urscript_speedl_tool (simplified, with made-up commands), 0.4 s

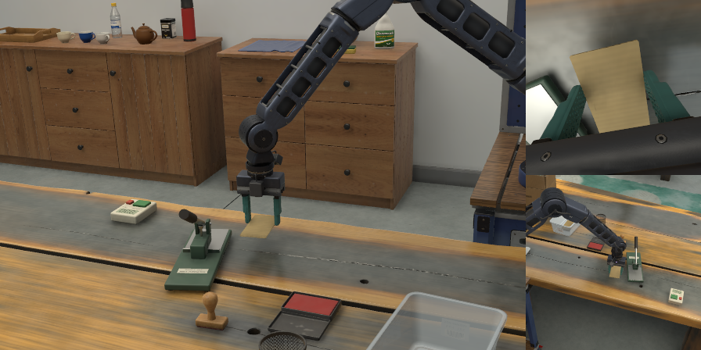R -34 737 1695, 0 100 0, 96 0 -28, 65. Camera 800, -2 34 94, 100 4 0

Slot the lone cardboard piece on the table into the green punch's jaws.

speedl(in_tool([0.060, -0.201, -0.001, 0.01, -0.01, -0.23]), a=5)
rq_move(111)
